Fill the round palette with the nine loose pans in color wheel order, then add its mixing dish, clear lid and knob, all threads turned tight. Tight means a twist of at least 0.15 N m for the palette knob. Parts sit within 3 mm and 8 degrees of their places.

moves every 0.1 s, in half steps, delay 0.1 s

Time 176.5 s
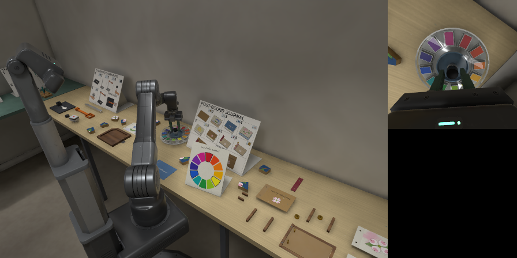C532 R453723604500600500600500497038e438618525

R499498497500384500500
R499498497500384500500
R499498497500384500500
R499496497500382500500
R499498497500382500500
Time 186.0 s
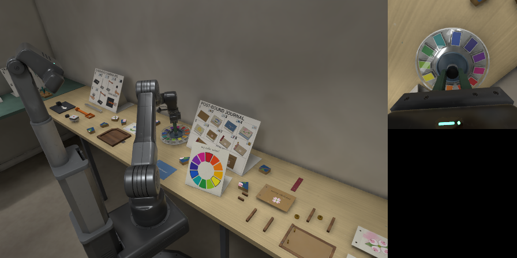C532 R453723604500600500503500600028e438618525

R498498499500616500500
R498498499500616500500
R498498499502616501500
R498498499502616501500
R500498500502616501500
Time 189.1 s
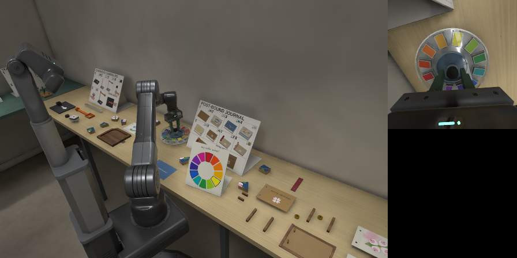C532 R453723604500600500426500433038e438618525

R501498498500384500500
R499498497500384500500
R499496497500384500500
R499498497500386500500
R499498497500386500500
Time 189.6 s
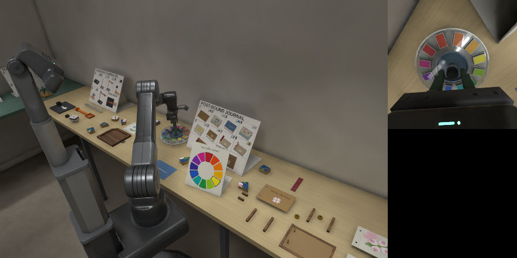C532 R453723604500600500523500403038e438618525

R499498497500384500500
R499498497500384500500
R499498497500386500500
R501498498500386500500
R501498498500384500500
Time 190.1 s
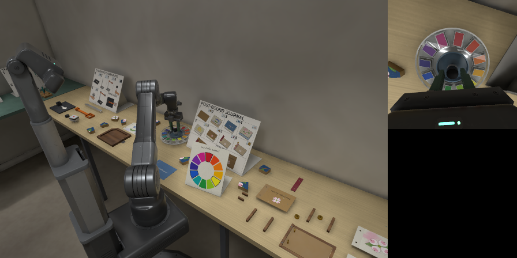C532 R453723604500600500596500473038e438618525

R499498497500384500500
R499498497500384500500
R499498497501384498500
R499498497501386498500
R499496497500386500500
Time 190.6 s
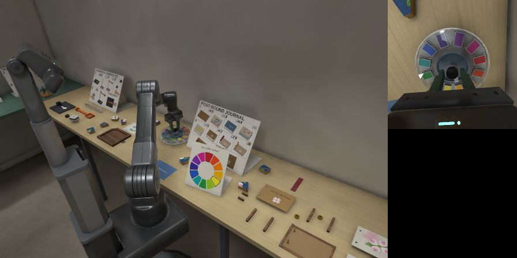C532 R453723604500600500570500571038e438618525

R499498497500384500500
R501498498500384500500
R499498497500384500500
R499498497500386500500
R499498497500410500500
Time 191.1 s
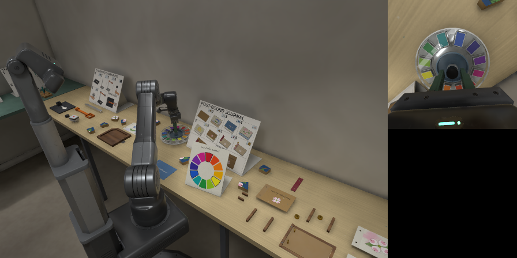C532 R453723604500600500471500596038e438618525

R499496497500456500500
hold
hold
hold
R500498500502500501494
hold
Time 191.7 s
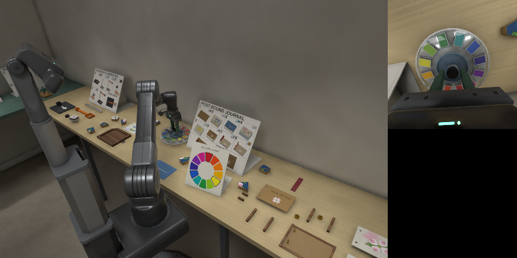C532 R453723604500600500436500577038e438618525

hold
R499498497501500498494
hold
R499498497500500500494
hold
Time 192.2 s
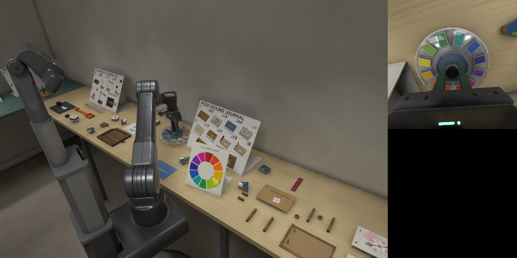C532 R453723604500600500436500577029e438618525

R499498497500500500494
R499498497500524500500
R499498497500568500500
R499498497500602500500
R499498497500612500500
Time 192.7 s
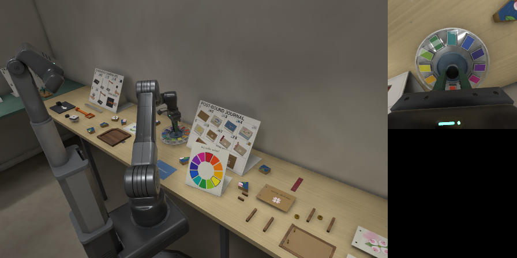C532 R453723604500600500464500593028e438618525

R499498497500612500500
R499498497500614500500
R499498497500614500500
R498498499500612500500
R498498499502612501500
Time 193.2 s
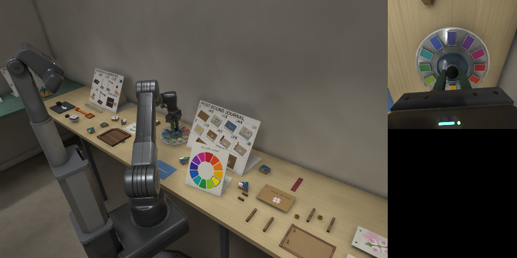C532 R453723604500600500563500578028e438618525

R498498499502614501500
R500498500502614501500
R500498500500614500500
R500498500500614500500
R500498500502612501500
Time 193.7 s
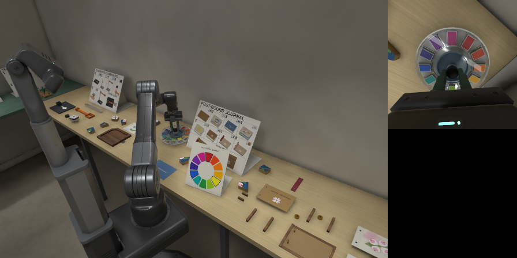C532 R453723604500600499599500485028e438618525

R500498500503612499500
R501498498503614499500
R501498498502614501500
R501498498500612500500
R501498498500612500500
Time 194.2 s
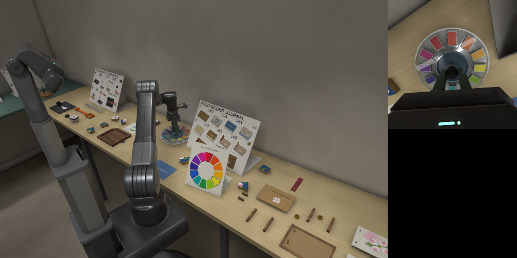C532 R453723604500600500537500407028e437618525

R501498498500614500500
R501500498500602500500
R501500498500582500500
R501500498501568498500
R499502497503562499500
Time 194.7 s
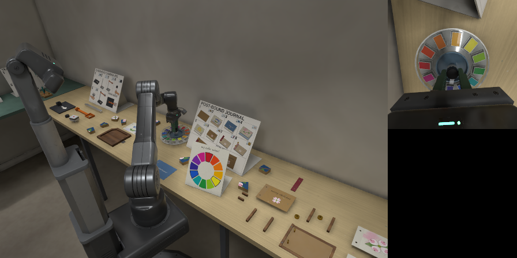C532 R453723604500600500451500413028e438619525

R498502499502562501500
R499502497500562500500
R501504498500562500500
R501504498500562500500
R501504498500550500500
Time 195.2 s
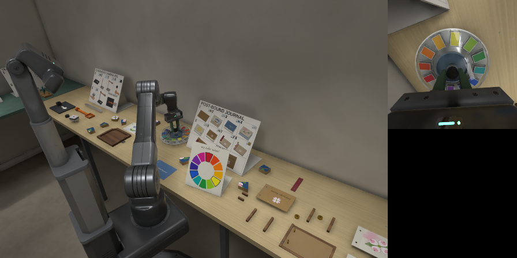C532 R453723604500600500412500452029e438618525

R501504498500528500500
hold
hold
R501498498500500500500
hold
hold
hold
R499498497
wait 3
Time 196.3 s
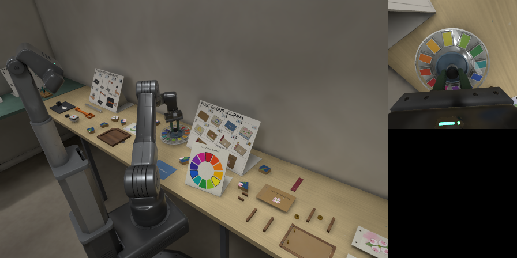C532 R453724604500600500406500467029e438618525

R501498498500500500523
hold
hold
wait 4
R499488497
R499472497503502499500
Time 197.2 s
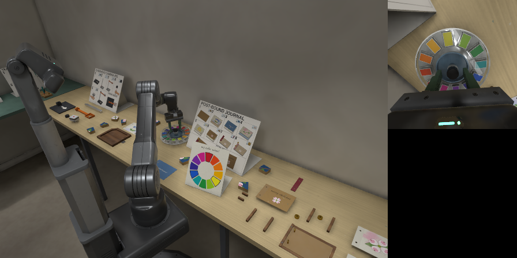C532 R453724604500600500406500467052e438619525

R498450492
R497432482500500500500
R497422470
R496422460
R497428458
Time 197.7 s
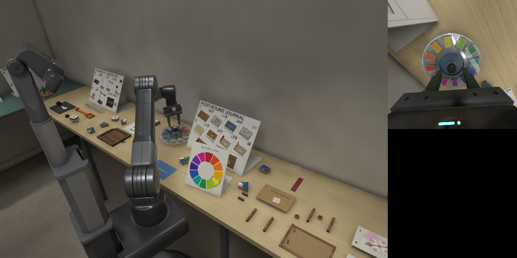C532 R453710601500600500405500468052e438609519

R497438463
R498454473
R497470482
R499484490
hold
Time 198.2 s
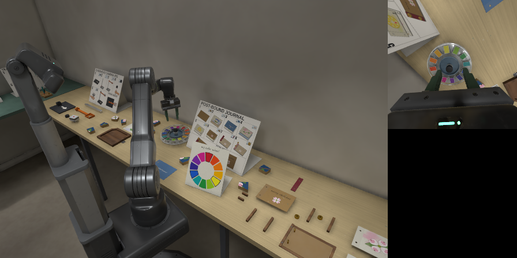C532 R452696593500600500405500468052e437598510

R499496497
hold
hold
hold
hold
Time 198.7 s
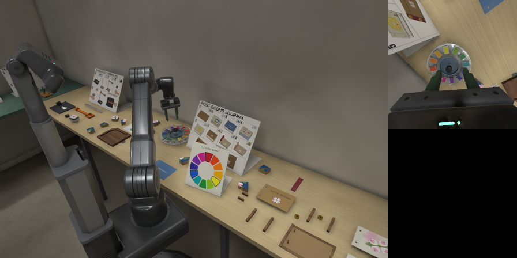C532 R452695593500600500405500468052e437597510

hold
hold
hold
hold
hold
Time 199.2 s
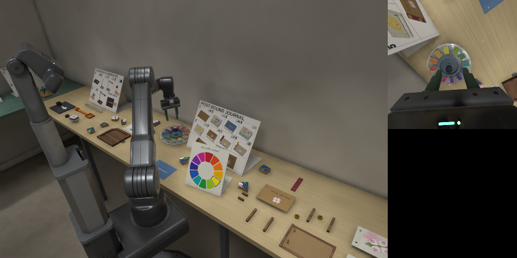C532 R452695593500600500405500468052e437597510

done
